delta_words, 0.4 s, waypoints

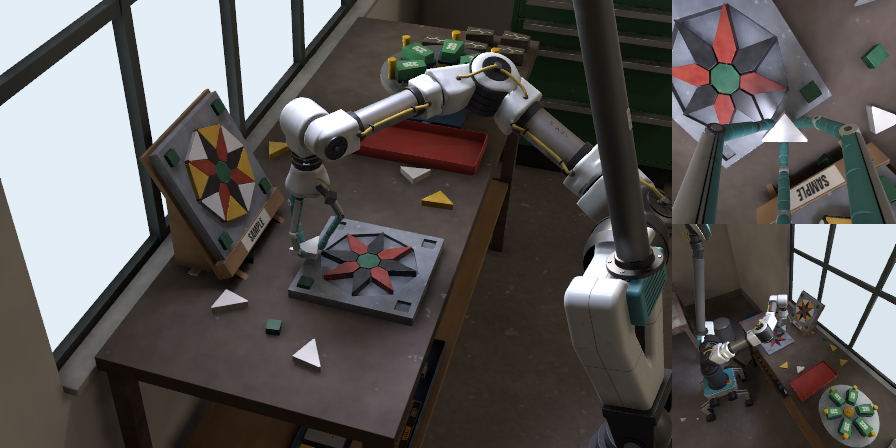R -64 1112 1368, -1 100 1, -100 -1 -7, 33, tips 0 -22 199, 21 12 199, -20 11 200. Base. Camera 1974, -1 61 79, 100 1 0

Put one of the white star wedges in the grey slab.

R right 98 down 2 away 57 tipnear 1 cw 26 close 15t500506499i491495497m509495497 B500500500
